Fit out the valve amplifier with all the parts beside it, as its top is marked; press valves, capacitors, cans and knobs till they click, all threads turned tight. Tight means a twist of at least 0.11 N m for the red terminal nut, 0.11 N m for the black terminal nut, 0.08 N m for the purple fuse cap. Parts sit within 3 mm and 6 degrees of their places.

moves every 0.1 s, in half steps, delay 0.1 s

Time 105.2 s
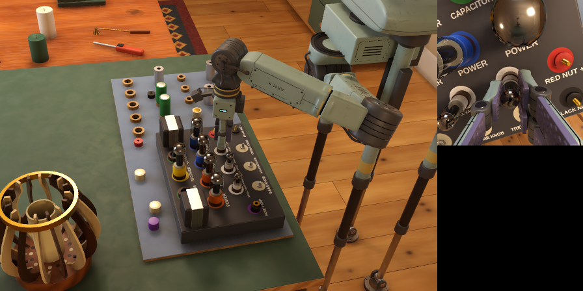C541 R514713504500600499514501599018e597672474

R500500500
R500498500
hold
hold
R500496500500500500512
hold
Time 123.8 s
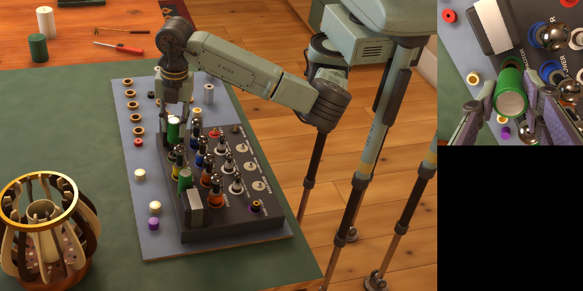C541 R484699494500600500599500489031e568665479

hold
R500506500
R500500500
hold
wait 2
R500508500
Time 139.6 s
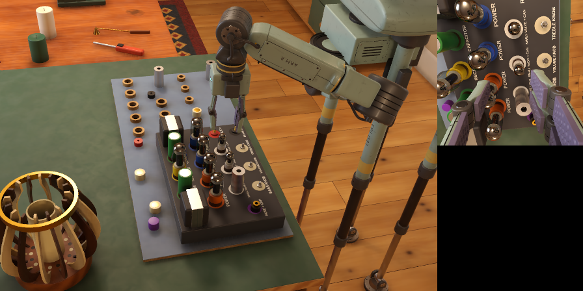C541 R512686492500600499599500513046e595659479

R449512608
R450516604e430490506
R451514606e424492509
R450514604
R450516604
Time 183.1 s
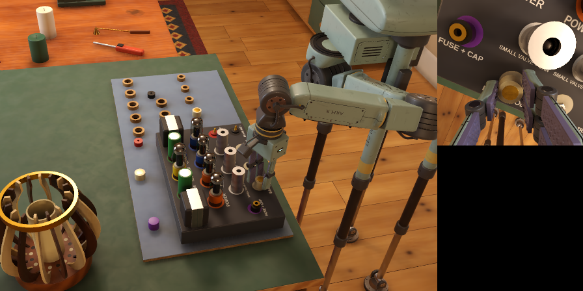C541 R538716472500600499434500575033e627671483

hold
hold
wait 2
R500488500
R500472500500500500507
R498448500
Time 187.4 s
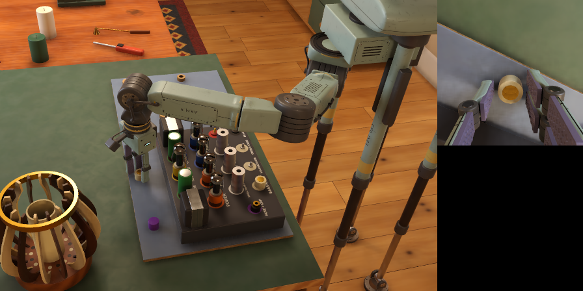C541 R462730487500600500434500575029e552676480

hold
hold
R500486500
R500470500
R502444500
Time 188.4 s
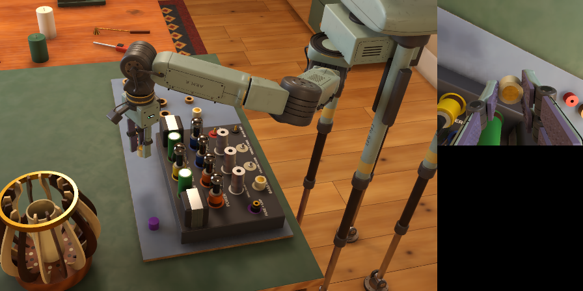C541 R466704487500600500434500576026e555663484

R569406503
R584424504
R598444504
R610460504e595488484
R616478505
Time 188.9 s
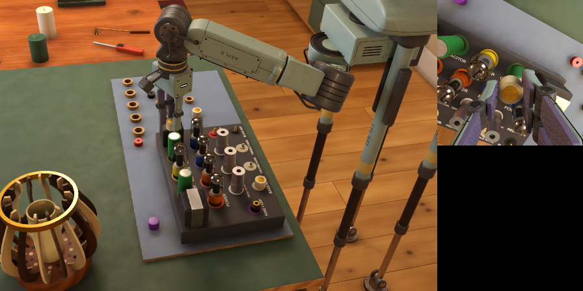C541 R488686488499600499434500576026e574655482

R618494504e602518481
R616506505e603528483
R616518503
R612532504
R604546505e609530506
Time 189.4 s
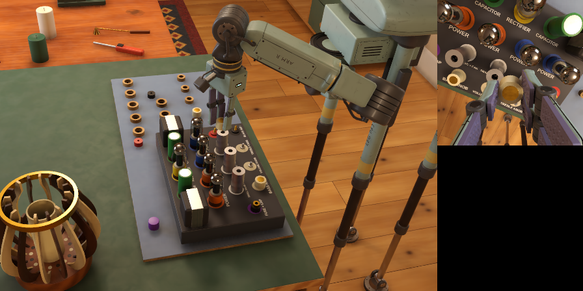C541 R515687489499600499434500576026e596659479

R588566504e597536508
R565578503e584526514
R541580501e562510518
R522568500e538508512
R508552501
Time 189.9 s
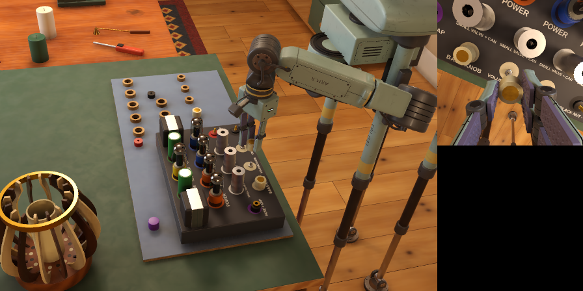C541 R533706490500600500434500575026e621666482

R502534500
R500518500
hold
hold
hold
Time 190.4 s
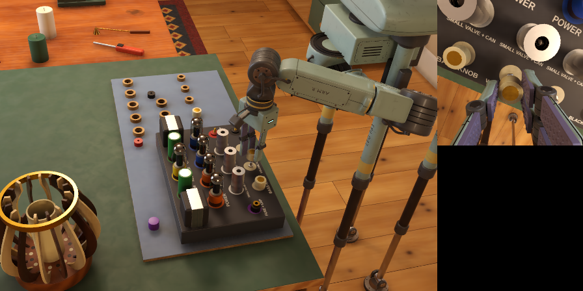C541 R533711490500600500434500575026e622668481

R500508500
R500518500
R500518500
R502512500
R502508500
R500508500
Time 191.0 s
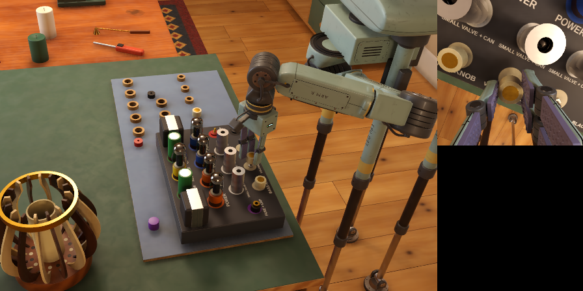C541 R534714490500600500434500575026e622670481

R500508500
R500510500
R500510500
R500510500
R500510500
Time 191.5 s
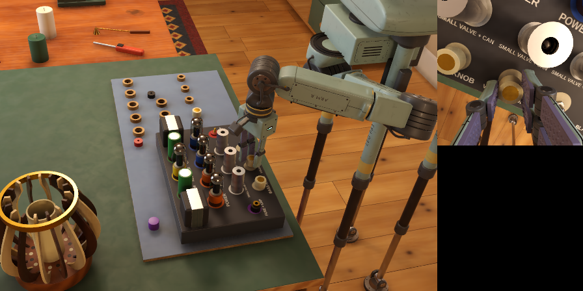C541 R534716490500600500434500575026e622670481

R500512500
R500514500
R500518500
R500522500
R500524500
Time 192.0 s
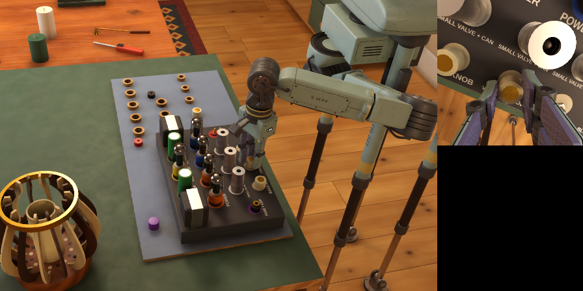C541 R534717490500600499434500575026e622671481

R500526500
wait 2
R500514500
R500504500
R500498500
R500494500
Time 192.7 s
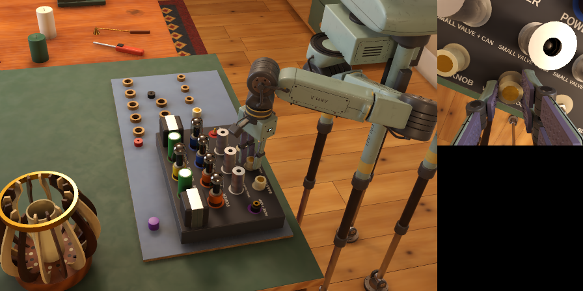C541 R534717490500600499434500575026e622671481

hold
hold
R500494500502500500511
hold
hold
hold
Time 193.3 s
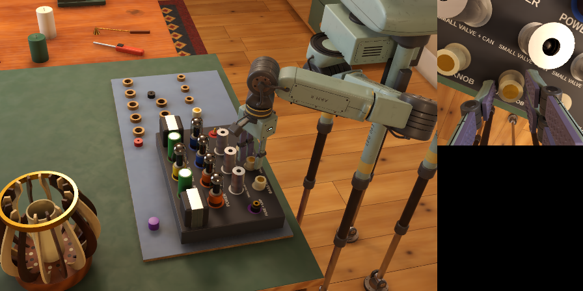C541 R534716490500600500434500575037e622670481

hold
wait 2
R500488500
R498472502500500500507
R497452507
R492438513
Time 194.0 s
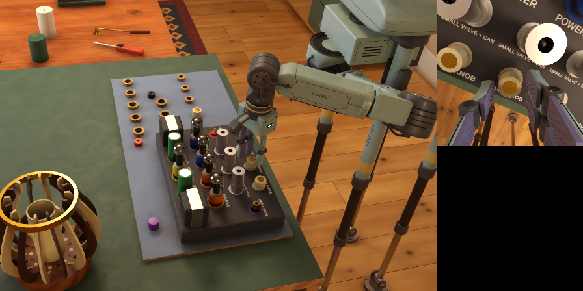C541 R533712490500600500434500575039e622669481

R482434536
R468440560
R455464581e436472491
R448490590e419494479
R447508596e414498480
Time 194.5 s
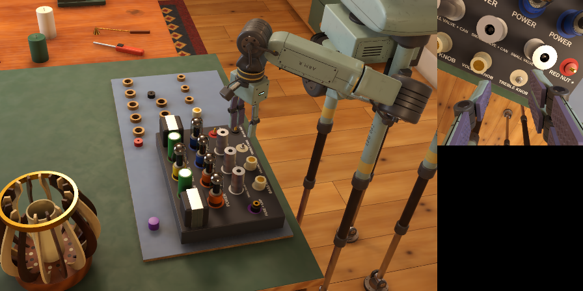C541 R525699506500600500434500575044e608660480

R446514600e404504482
R446518600e401498490
R445518596e405484502
R447520596e398490507
R449522594e392504508
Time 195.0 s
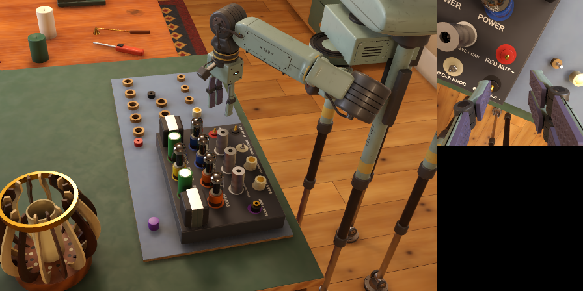C541 R511703531501600500434501575044e583657479

R447528594e382520510
R448532592e385524515
R453542585e398518523
R458548576e417508526
R472550549
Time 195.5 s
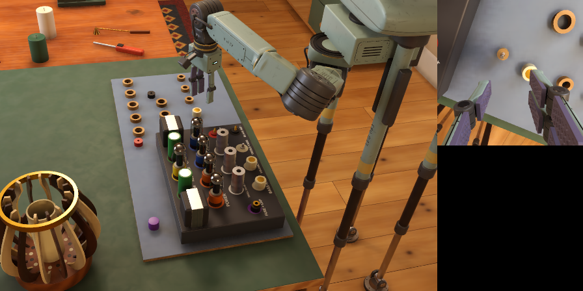C541 R499713554501600500434501575044e555661484

R481552532
R492544513
R497530505
R500514500
hold
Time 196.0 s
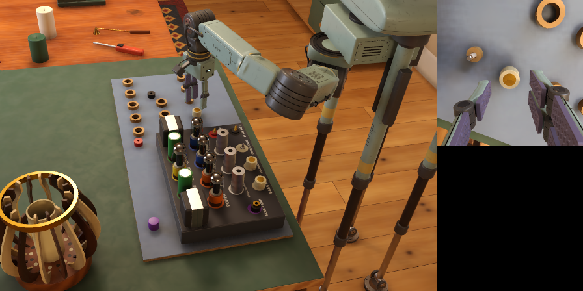C541 R496722558500600500434500575044e550663486

hold
hold
R500512500
R500526500
R500534500
R500530500
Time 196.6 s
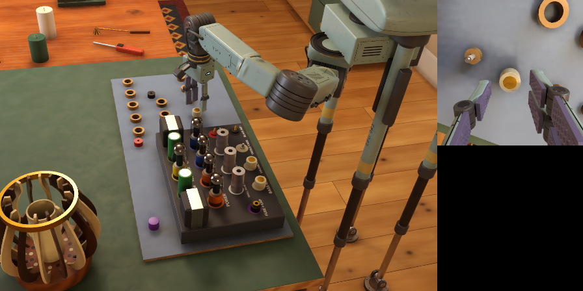C541 R496725558500600500434500575044e550664485

R502524498
R500518500500502500460
R500512500500500500460
R500506500500500500460
R500502500500500500462
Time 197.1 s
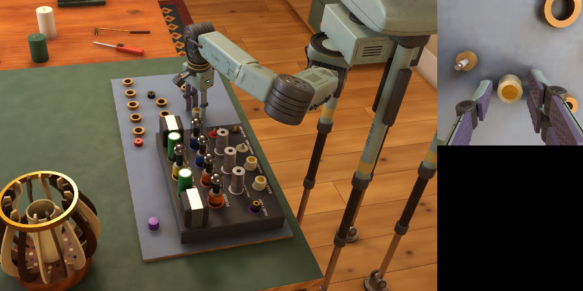C541 R496730558500600500435500576037e549667485

R500500500
hold
hold
R500488500
R501474496
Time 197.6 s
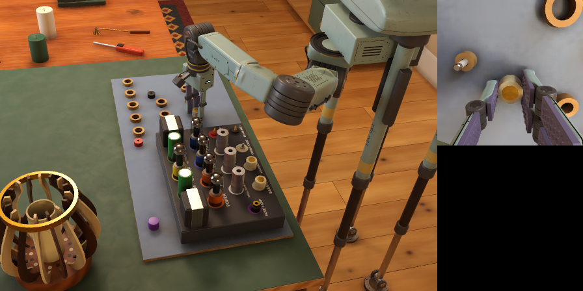C541 R496731558500600500435500576026e549667485

R510458486
R518450473
R533448452
R544450434e578502471
R550456423e590512467
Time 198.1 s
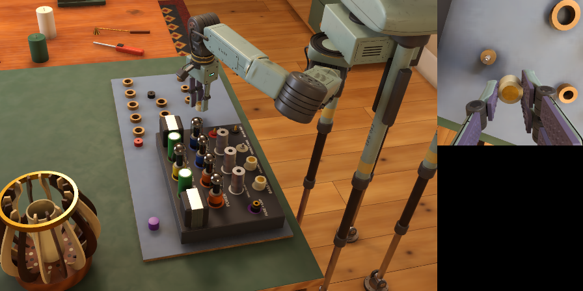C541 R500720552500600500435500576026e557663482

R553462418e594516470
R555468416
R556474413
R556476412
R556478412e610498502
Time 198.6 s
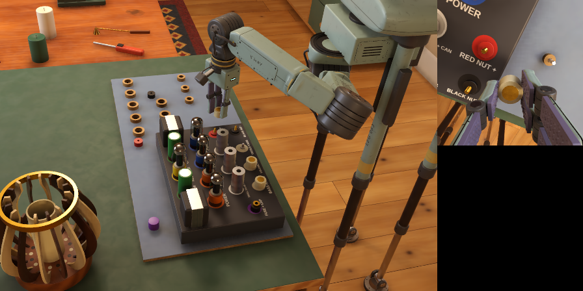C541 R514711531500600501435499576026e582668475

R553482418e605494509
R550488423e596492514
R540500438e578490517
R532510450
R518518475
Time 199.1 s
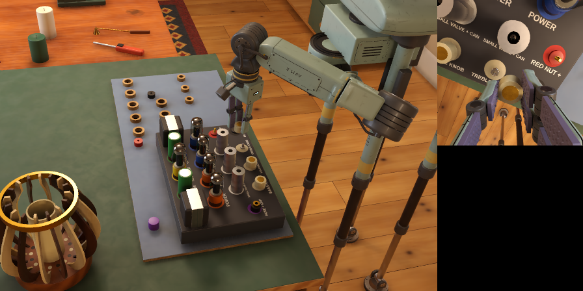C541 R527707511500600501435500576026e608667477

R506522489
R500514498
hold
hold
R498510502
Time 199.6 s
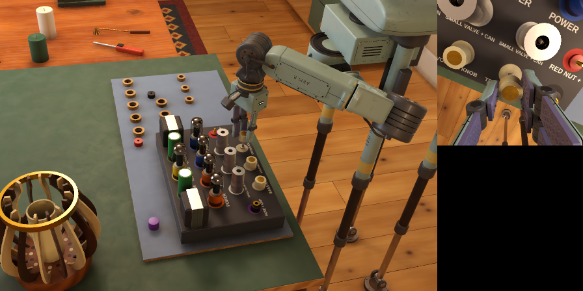C541 R529711508500600500435500576026e612669477

R498520502
R500520500
R500512498
R500508500
R500508500
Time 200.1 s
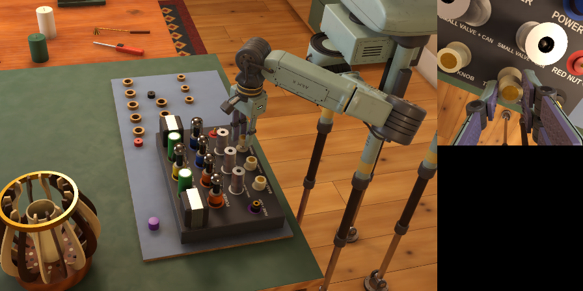C541 R529714508500600500435500576026e612671477

R500508500
R500510500
R500510500
R500510500
R500510500
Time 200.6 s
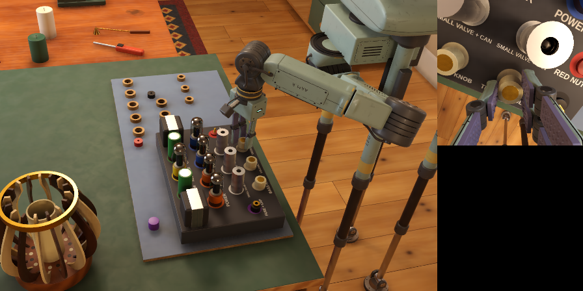C541 R529717508500600500435500576026e612672477

R500512500
R500514500
R500518500500500500500
R500522500
R500526500
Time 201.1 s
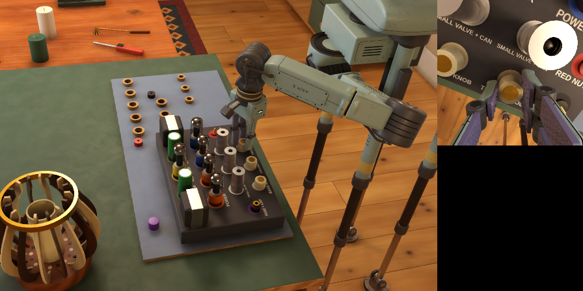C541 R529717508500600500435500576026e612672477

hold
hold
R500514500
R500504502
R500500502
R500496500
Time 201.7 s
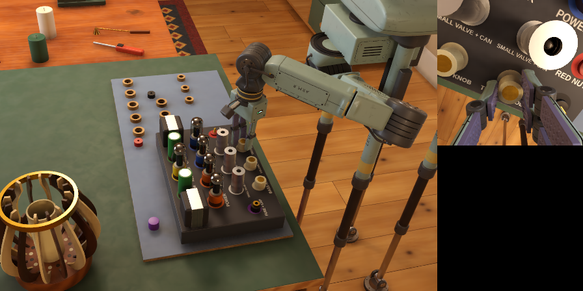C541 R529717508500600500435500576026e612673477

hold
hold
R498496500500500500511
hold
R498496500
hold
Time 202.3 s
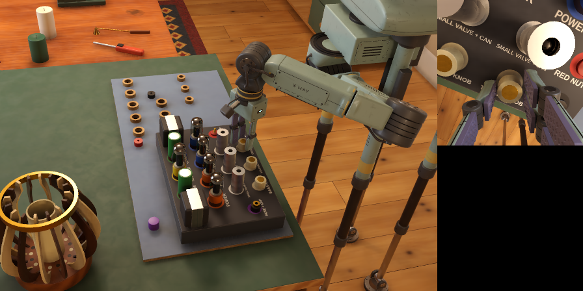C541 R529717508500600500435499576037e612672477

hold
hold
R502488500
R500472500
R498450500
R494432501
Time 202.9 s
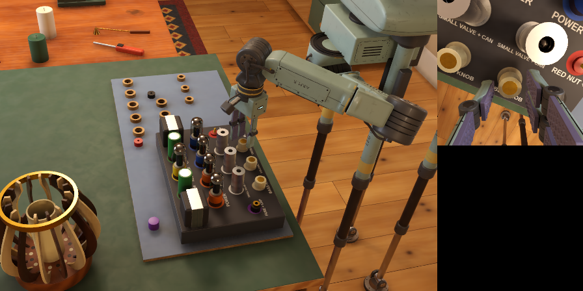C541 R529713508500600500435500576037e612671477

R484414503
R470406505500500498504
R445416509500498498500e428456504
R421436513500494500500e402474496
R403466516500484500500e394478499
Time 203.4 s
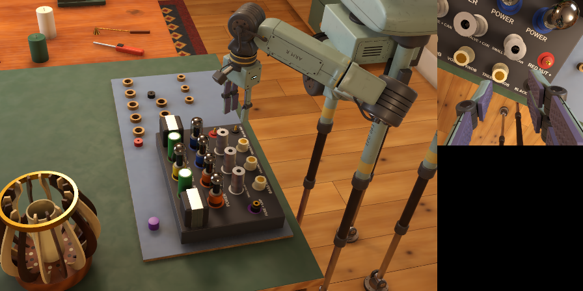C541 R521692509500600500434500575041e603660479

R397490517500476500500e400472509
R407502516498468500500e419470516
R417504514498464502500
R427504512498462502500e438484516
R431504512500460502500e433504509
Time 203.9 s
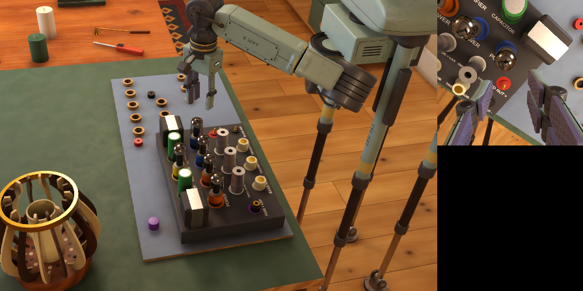C541 R497689513500600500418500557041e580653482

R431504512500460502500e433506511
R427504512500462500500
R419502514498464500500e423502523
R409504515498468502500e413516523
R399518517500474502500e407522528
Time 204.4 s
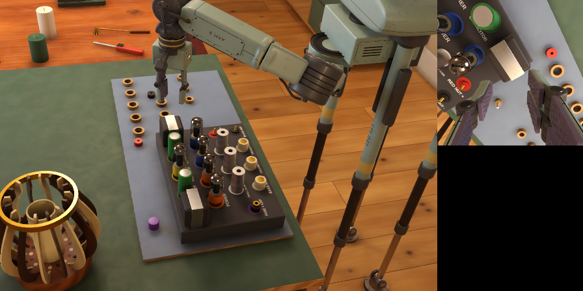C541 R479689517501600500404501526041e562653486

R403536516500482502500
R421566513
R444590507
R464602504
R480596501
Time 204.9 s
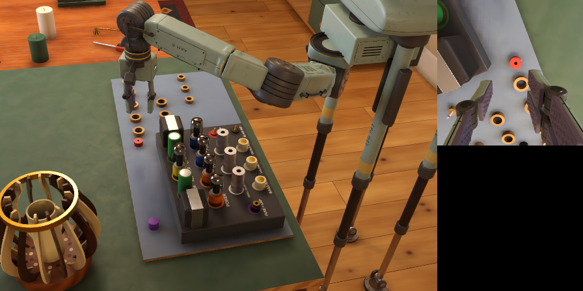C541 R458707520501600500401500516041e542662491

R492584501
R496568501
R500550500500500500500
R500532500
R500516500
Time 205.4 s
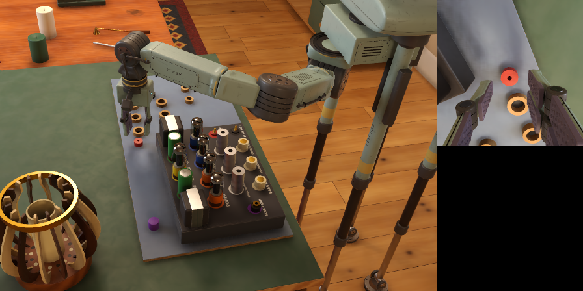C541 R457722520500600500401500516041e541669489

R500506500
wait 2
R502510500
R502522500
R502530500
R500528500
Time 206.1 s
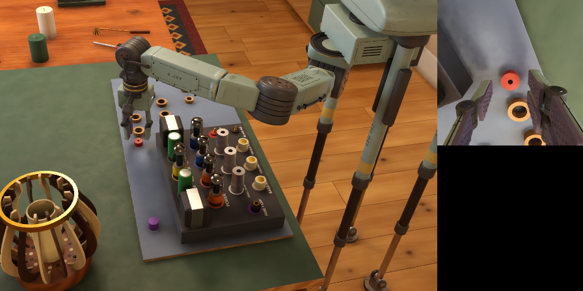C541 R457725520500600500401500516041e541671488

R500524500
R500518498500500500460
R500510498
R500504500
hold
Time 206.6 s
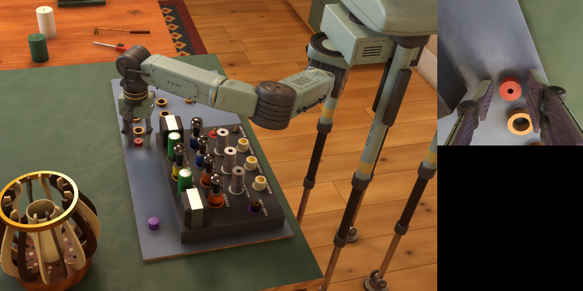C541 R457731520500600500401500516033e541673487

hold
hold
hold
hold
R500488500
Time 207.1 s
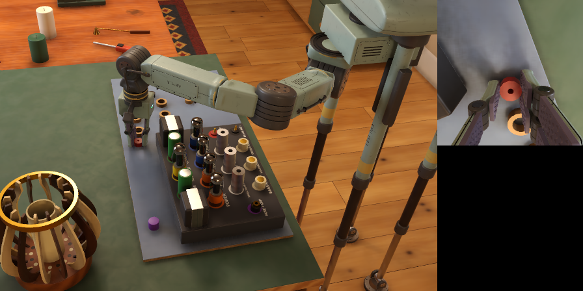C541 R457731520500600500401500516022e541673487

R500472500500498500500
R502450500500496500500
R504436499500494500500
R506416499500492500500
R510402500500488500500e506458513
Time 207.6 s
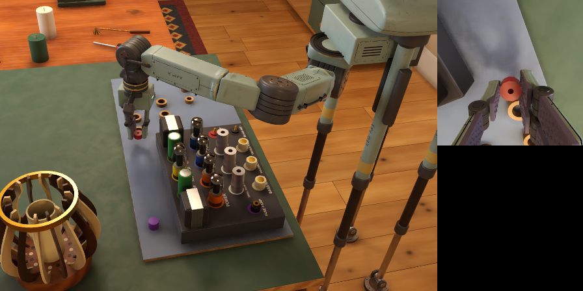C541 R457720520500600500401500513022e542666489

R522396500500482500500e514454512
R536404500500478498500
R559424500500474498500
R578452503500470498500
R596474504500466500500e575496465
